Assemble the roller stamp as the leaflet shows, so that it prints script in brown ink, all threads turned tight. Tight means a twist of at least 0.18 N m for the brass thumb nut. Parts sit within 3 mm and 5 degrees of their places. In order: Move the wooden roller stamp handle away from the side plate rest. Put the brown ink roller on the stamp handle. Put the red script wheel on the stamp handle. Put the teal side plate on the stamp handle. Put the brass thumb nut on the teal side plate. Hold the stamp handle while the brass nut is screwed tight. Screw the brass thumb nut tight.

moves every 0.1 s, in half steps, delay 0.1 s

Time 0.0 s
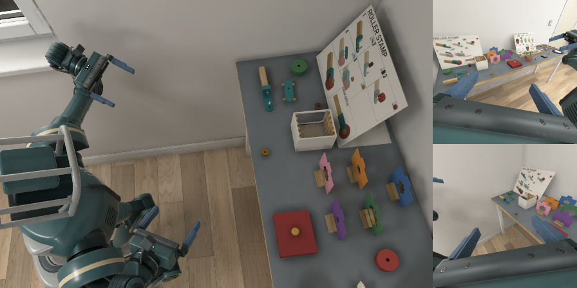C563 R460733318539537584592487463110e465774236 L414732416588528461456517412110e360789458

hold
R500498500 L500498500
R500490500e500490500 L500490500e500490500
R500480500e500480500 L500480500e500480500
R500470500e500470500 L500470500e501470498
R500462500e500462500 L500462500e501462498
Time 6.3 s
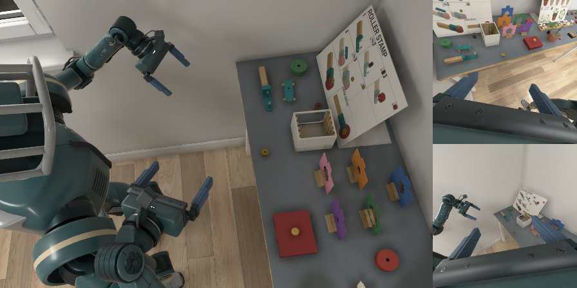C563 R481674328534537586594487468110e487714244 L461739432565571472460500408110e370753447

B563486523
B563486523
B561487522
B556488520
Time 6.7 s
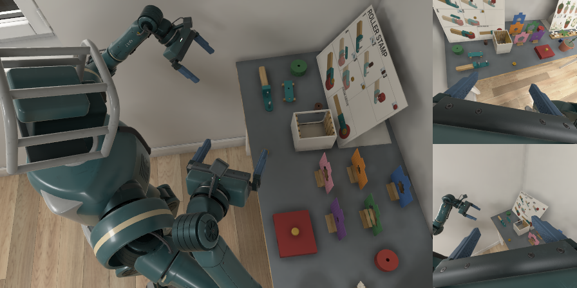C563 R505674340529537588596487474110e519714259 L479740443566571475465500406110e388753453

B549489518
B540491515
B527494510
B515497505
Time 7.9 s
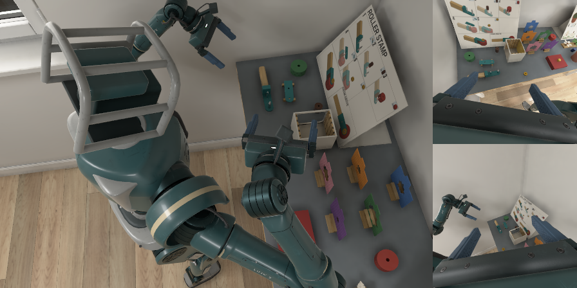C563 R525674352524537590597487479110e543714272 L493740454568571479470500405110e402753459

B507498502
B508498503
B509498503
B509498503
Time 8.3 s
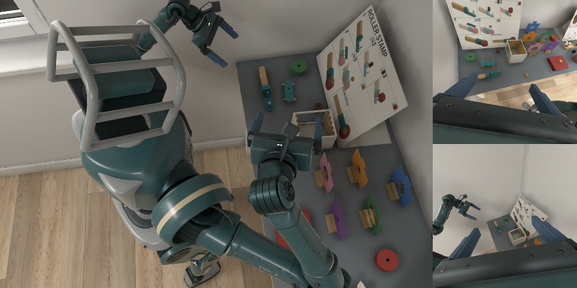C563 R528674354524537590597487480110e547714274 L496740455568571479471500404110e405753460

B509498503
B510498504
B510497504
B510497504
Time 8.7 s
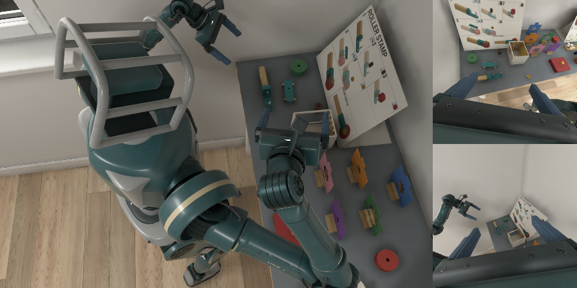C563 R532674357523537590597487481110e551714277 L498740457568571480472500404110e407753461

B511498504
B511498504
B511497504
B510497504
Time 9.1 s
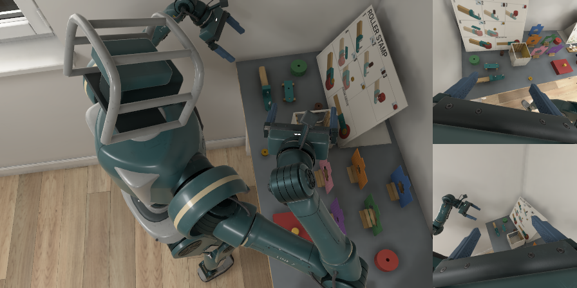C563 R536674360522537590598487482110e557714280 L502740460568571481473500404110e410753463

B511498504
B511498504
B510498503
B509497503
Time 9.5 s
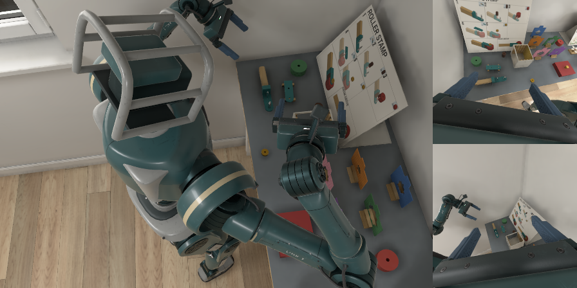C563 R540674363521537590598487483110e562714283 L505740463568571482474500403110e413753464

B509498503
B509498504
B509498503
B508498503
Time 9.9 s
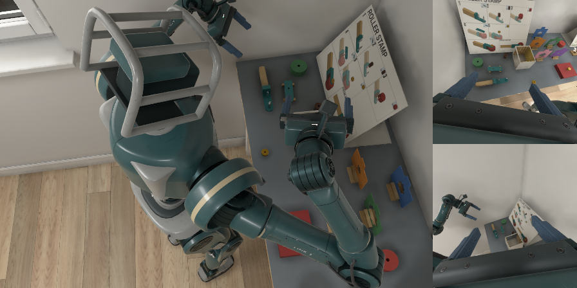C563 R544674365520537591598487484110e566714285 L507740465568571482475500403110e416753465

B507498502
B506499502
B505499502
B504499502
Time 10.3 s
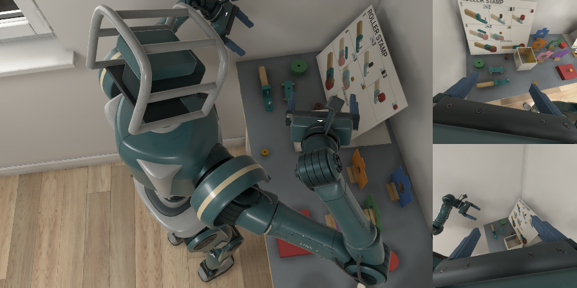C563 R546674367519537591598487485110e569714287 L509740466569571483476500403110e418753466

B503499501
B503499501
hold
hold
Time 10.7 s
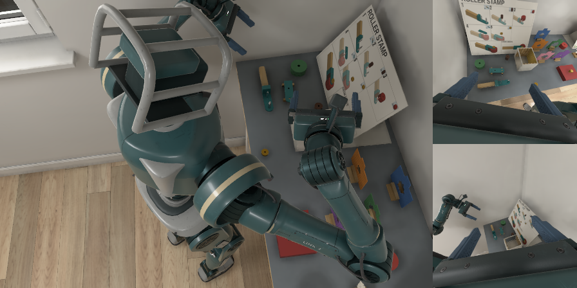C563 R547674367519537591598487485110e570714288 L510740467569571483476500403110e418753467

hold
hold
hold
hold
hold
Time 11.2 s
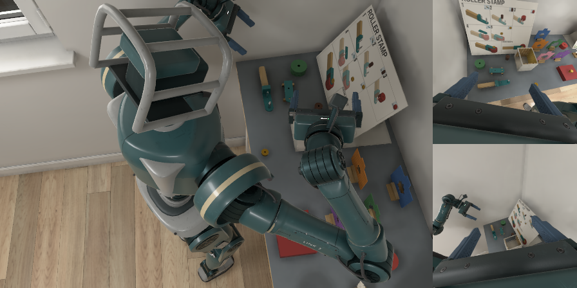C563 R547674367519537591598487485110e570714288 L510740466569571483476500403110e418753467

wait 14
R499504502496496501500
R499508508489492503500
R498524527482488505500
R498544546477486505460
R498564565475484505460
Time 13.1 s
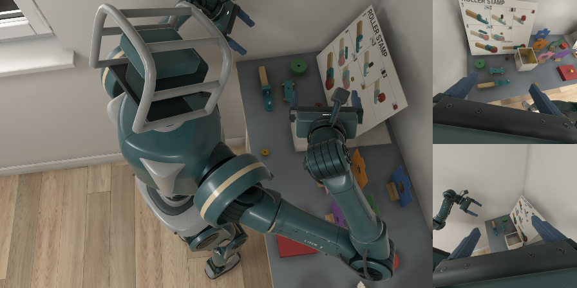C563 R547678371512546588599488492110e572713291 L510740466569571483476500403110e418753467

R497576575475486505460
R492582575480488504460
R490584575482490503500
R489586572485492501500
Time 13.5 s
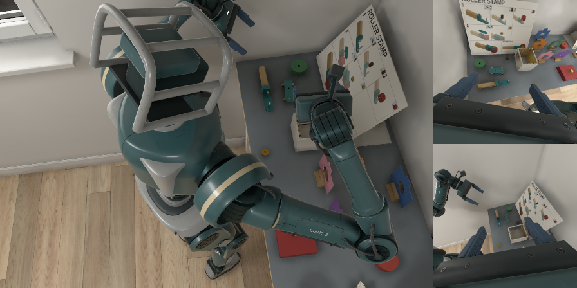C563 R546694386502560580600491504074e574717303 L510740466569571483476500403110e418753467

R489586572487494502500
R488586570489494503500
R488586570489494501500
R486588569489496501500
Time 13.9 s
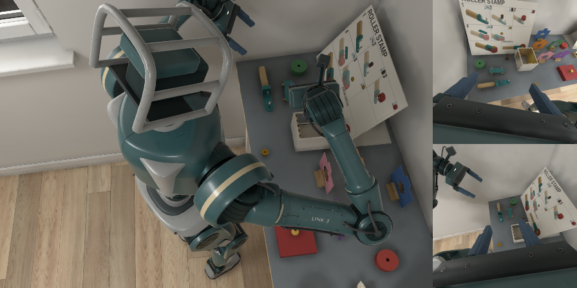C563 R543712401497568573599493510057e574725314 L510740466569571483476500403110e418753467

R486590569489496501500
R486588567491496501500
R485588566491496501500
R485590566494498500500
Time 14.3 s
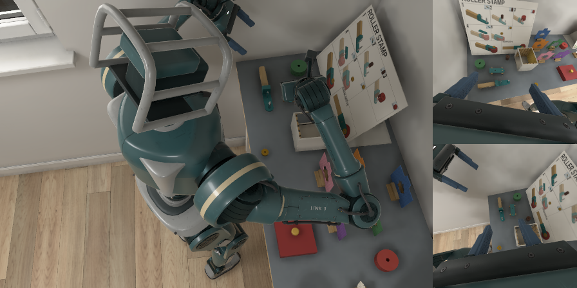C563 R540731416494574567599495514057e571733324 L510740466569571483476500403110e418753467

R483590566494498500500
R483592566494498500500
R485590565494500500500
R483592564495500503500
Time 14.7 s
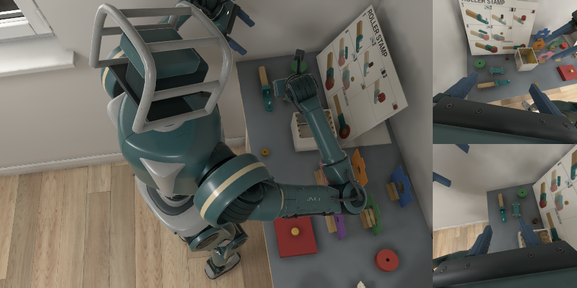C563 R536750430493577563599496517057e565741333 L510740466569571483476500403110e418753467

R483590566495500503500
R483590564496500501500
R483590566496502501500
R483592564
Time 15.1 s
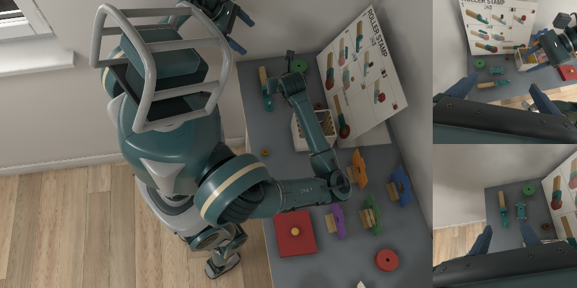C563 R532769443492580560598497517057e558747343 L510740466569571483476500403110e418753467

R484588562497502501500
R485586560497504501500
R486580556499504502500
R489570547501504503500
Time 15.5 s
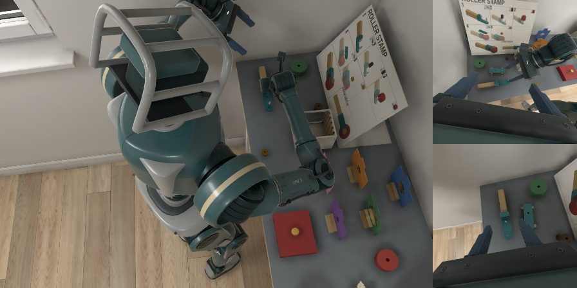C563 R528787456492581558599499516057e549751353 L510740466569571483476500403110e418753467

R493556535501504503500
R496542524
R499528515
R500514506
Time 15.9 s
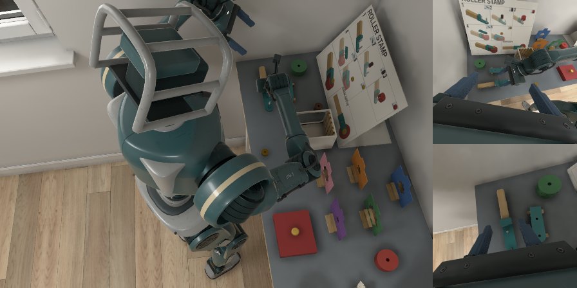C563 R527798463492581558599500514057e544753357 L510740466569571483476500403110e418753467

hold
R499500502500502500500
hold
R500502500
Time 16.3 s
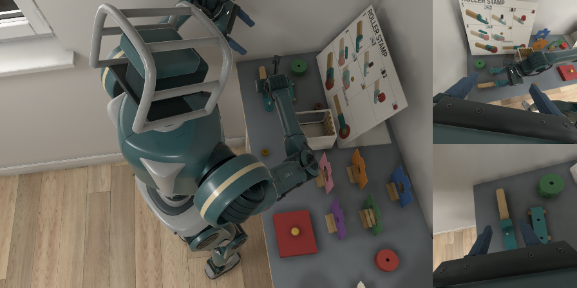C563 R527799464492581558599500513057e544753358 L510740466569571483476500403110e418753467

hold
hold
hold
R499516504
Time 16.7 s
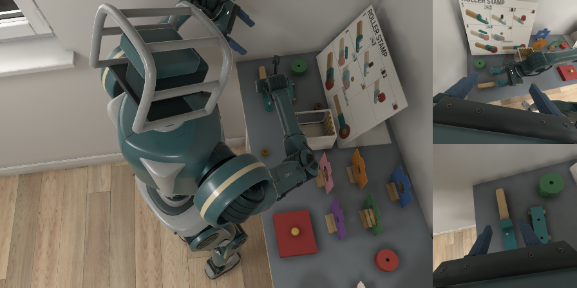C563 R527800464492581558599500513057e544753357 L510740466569571483476500403110e418753467

R499536508
R498552514
R497554516
R498544514
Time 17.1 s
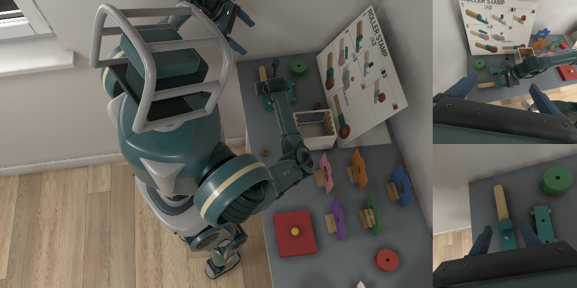C563 R526809466492581558599500513057e539754360 L510740466569571483476500403110e418753467

R497532510
R499516504
hold
hold
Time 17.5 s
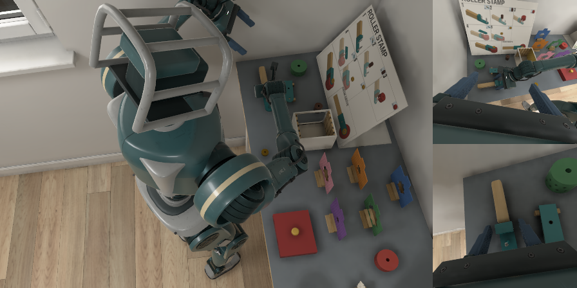C563 R526813468492581558599500513057e537755362 L510740466569571483476500403110e418753467

R500500500500500500460
R500500500500500500460
R500500500502500501460
R500500500500500500460
R500500500500500500464
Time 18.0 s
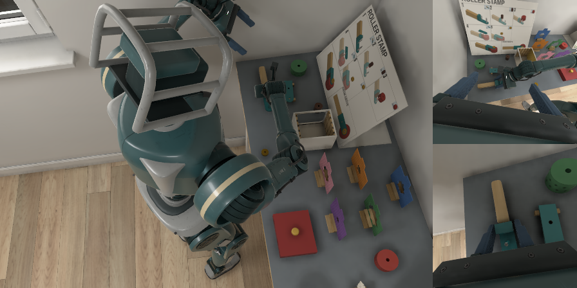C563 R526813468492581559599500513032e537755362 L510740466569571483476500403110e418753467

R500500500
hold
hold
R501484498
R497468495500498500500
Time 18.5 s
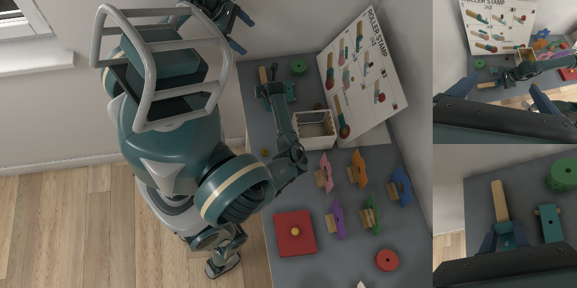C563 R526813468492581558599500513031e538755361 L510740466569571483476500403110e418753467

R491454482500488500500
R482452465499478502500
R478462446500470500500
R472476432500464500500e535508444
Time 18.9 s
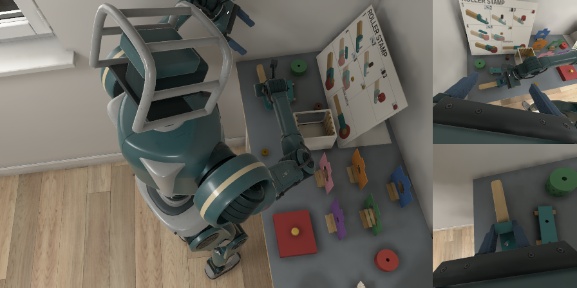C563 R524804462486581557597500524031e545754355 L510740466569571483476500403110e418753467

R468490424499462502500
R468498424499464502500
R471508434500466500500
R475516448500470500500
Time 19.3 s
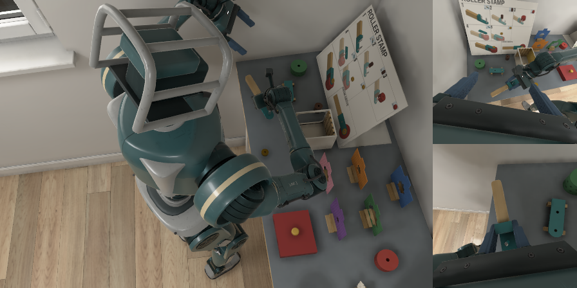C563 R517802447472581552588500548031e550755344 L510740466569571483476500403110e418753467

R484524465499476502500
R490532480499484502500
R497534491500492500500
R497532495
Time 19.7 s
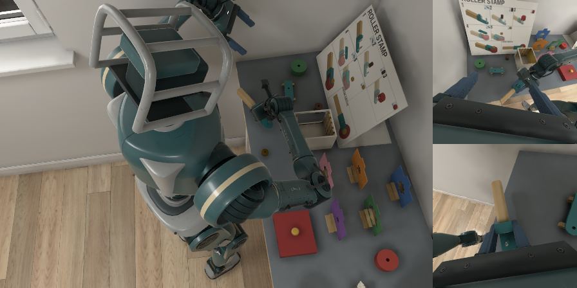C563 R514808440464581547580500560031e550756341 L510740466569571483476500403110e418753467

R498524499
R500518500
R502508501
hold
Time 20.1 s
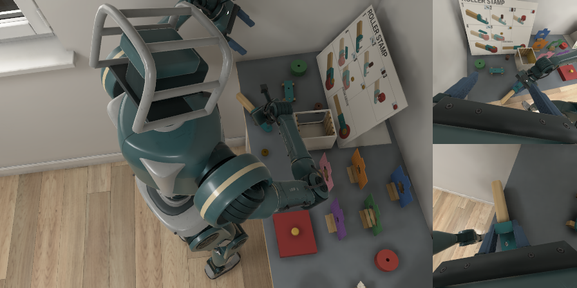C563 R514812440464581547579500561031e549758341 L510740466569571483476500403110e418753467

hold
R500504500
R500506500500500500517
R500506500
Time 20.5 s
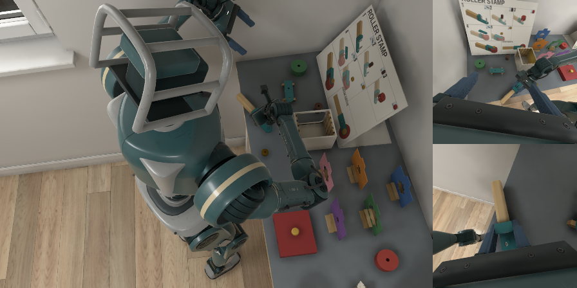C563 R514813440464581547579500561033e549758341 L510740466569571483476500403110e418753467

R500502500
hold
L503502499
L509510497501504503500
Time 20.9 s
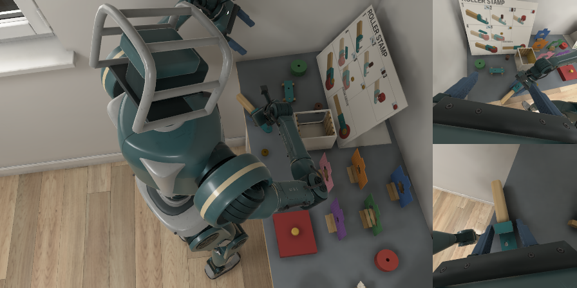C563 R514814440464581547579500561048e549758341 L510740466569571483476500403110e418753467

R500498500 L523520495503508505460
R503486497 L544536489502512507460
R507470492 L562552484501512509460
R514450483501504503500 L575562483504512508460
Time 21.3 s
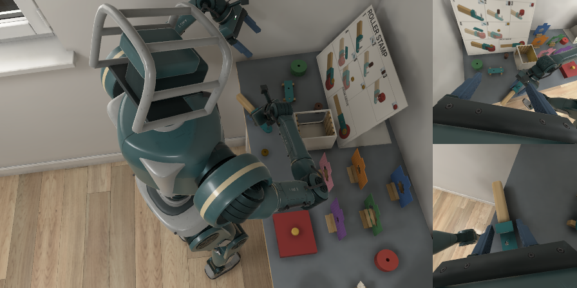C563 R515810439464581547579500561048e550757340 L518747464563574479469500405086e425754467

R519434475503508503500 L581566482504512508467
R522426459505514504500 L581570482502512507500
R524428445507520504500 L582570481503512505500e568512478
R523440430507522504500 L580570480504512506500e569510476
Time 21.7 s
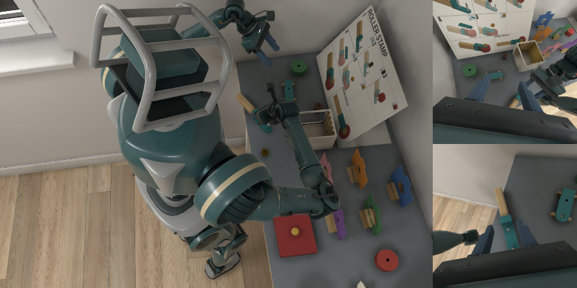C563 R519796431467578553585500553048e557754329 L535761461557578475460499408053e439756464

R519454418507522504500 L583570479504512506500e571506477
R510478411504520501500 L581570478504510506500e569500476
R503496406500520500500 L579570477504510506500e569496474
R498512405498516499500 L578572475504512506500e573492471
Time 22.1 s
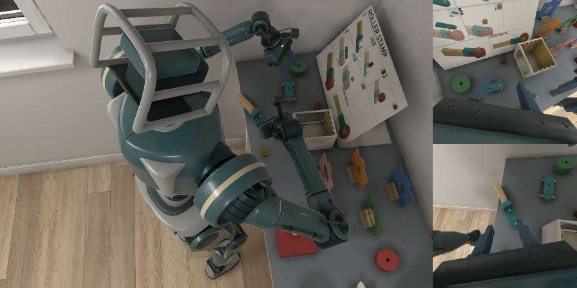C563 R522790413475576560592500539048e558752307 L552776456551581472452500412053e454756459

R496522410496512499500 L576572472506512506500e576490468
R495524425492510498500 L571570471506512506500
R498520436490508497500 L562566472504512506500
R500514449489504496500 L548558476504512506500
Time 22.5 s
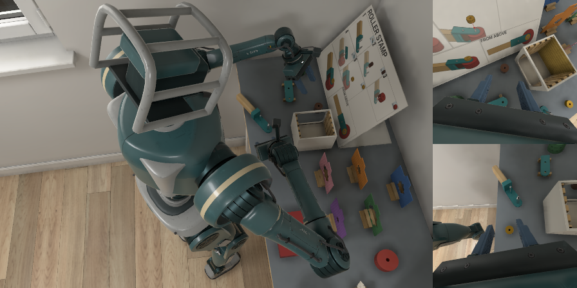C563 R521794396481579558595500531048e555749292 L567791449544585470444500417053e469753452

R501508465490500497500 L534550480504510506500
R502504482494500500500 L523538487503506503500
L513526492
L505512497
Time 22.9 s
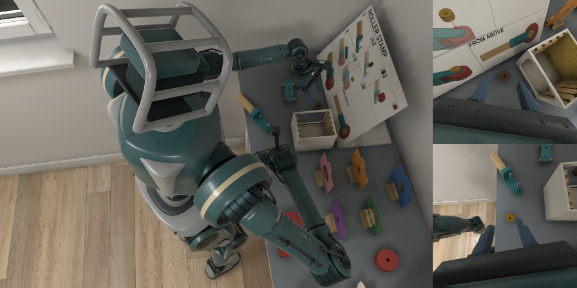C563 R522795391482582555595501531048e555748289 L572800446539587470439500420053e477750448

L503506499
L500502500
hold
hold
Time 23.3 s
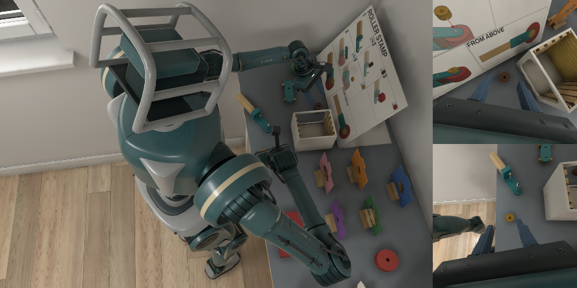C563 R522795391482582555595500531048e555748289 L573800446540587470440500420053e477750447

hold
L506516496500502500500
L512532489
L515546486
L514550490
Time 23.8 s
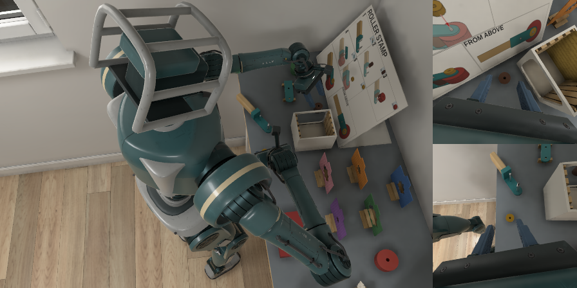C563 R522795391482582555595500531048e555748289 L574805444539587469439500421053e480749445

L510542495
L508528496
L503514497
hold
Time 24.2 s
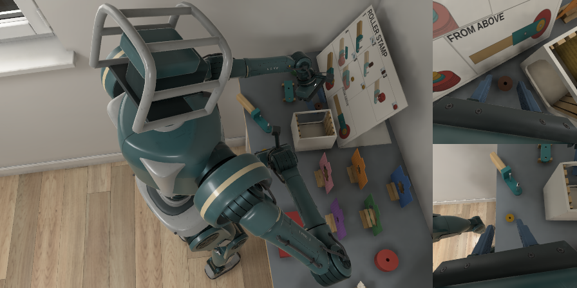C563 R522795391482582555595500531048e555748289 L576813443539587469439500421053e484747441

hold
L500502500500500500460
L500502500500500500460
L500500500500500500460
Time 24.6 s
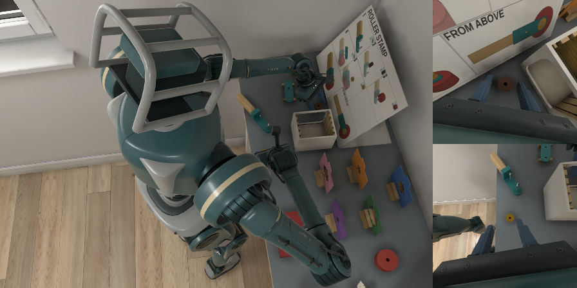C563 R522795391482582555595501531048e555748289 L576813443540586469439500421038e484747441

L500498500500500500460
L500500500500500500466
hold
L500500500
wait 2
L496486501
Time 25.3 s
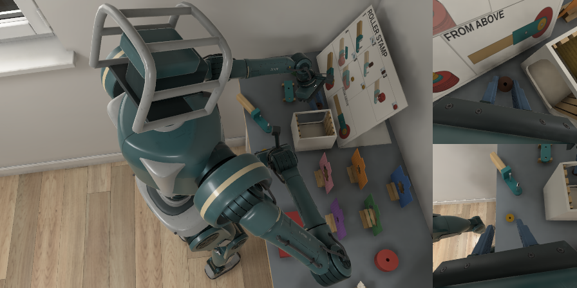C563 R522795391482582555595501531048e555748289 L576813443540586469439500421028e484747441

L490470499500502500500
L475462498500510500500
L459462495498520499500
L432466488498528499500e438536528
